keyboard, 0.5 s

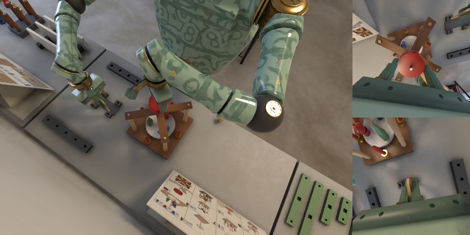R -265 711 362, 30 94 -16, -59 4 -81, 4. L -34 574 309, 0 100 -1, -45 0 89, 67. Base. Camera 832, 4 92 40, 100 -5 0

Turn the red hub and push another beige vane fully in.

R> d48 r50 w9 k1 e18 l30 x4 L> x10
